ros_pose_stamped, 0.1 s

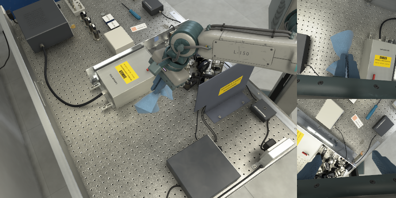R 717 55 382, 0 0 -100, 0 -100 0, 110. L 531 545 299, 38 15 -91, 75 -63 21, 4. Camera 411 952 925, 18 -50 -85, -97 -24 -7
right_pose: {position: {x: 0.7172, y: 0.0552, z: 0.3817}, orientation: {x: 1.000, y: 0.001, z: -0.002, w: 0.001}}
right_gripper: {position: 0.1100}
left_pose: {position: {x: 0.5315, y: 0.5446, z: 0.2994}, orientation: {x: 0.877, y: 0.433, z: 0.208, w: 0.017}}
left_gripper: {position: 0.0037}

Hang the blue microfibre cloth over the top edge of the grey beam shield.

right_pose: {position: {x: 0.7176, y: 0.0553, z: 0.3816}, orientation: {x: 1.000, y: 0.000, z: -0.001, w: 0.001}}
left_pose: {position: {x: 0.4951, y: 0.4993, z: 0.3306}, orientation: {x: 0.890, y: 0.401, z: 0.210, w: 0.056}}
left_gripper: {position: 0.0000}
